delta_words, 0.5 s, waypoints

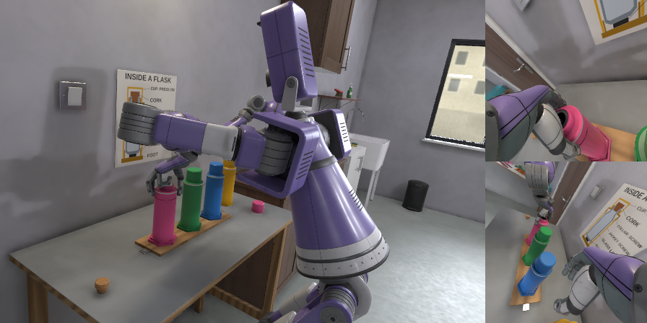R -18 275 1306, 0 100 0, -89 0 -45, 47, tips 15 16 124, 24 78 125, 6 78 125, -10 41 66. L -208 381 978, 0 100 0, 97 0 24, 65, tips 15 -7 125, 24 -87 125, 6 -87 125, -10 -40 63. Base. Camera 571, 3 24 97, 99 -13 0

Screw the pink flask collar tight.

R right 0 close 1t500500500i500500500m500499500r500500499 L left 1 down 1 away 1 cw 48 close 15t502473497i499515499m500515498r500499495
